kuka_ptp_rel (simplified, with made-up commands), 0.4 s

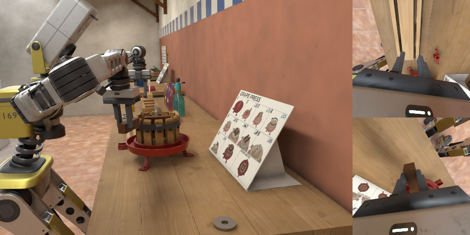R joints 117 55 -92 131 -66 90 15, 308 -162 215, 5 8 -100, -88 47 -1, 27. L joints 101 78 -76 100 -83 114 -80, 380 421 232, 0 0 -100, 97 -24 0, 33. Torso joints 329. Base. Camera 344 -1137 445, 13 97 -22, 99 -14 -3

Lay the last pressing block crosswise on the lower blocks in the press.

R: PTP_REL {A1 5.53, A2 -22.83, A3 -1.11, A4 -16.92, A5 3.49, A6 -1.61, A7 27.00}
R: GRIP(17.3)
L: PTP_REL {A1 0.18, A2 -0.18, A3 0.14, A4 -0.20, A5 0.05, A6 0.32, A7 0.02}
SET_torso({t1 -1.9})
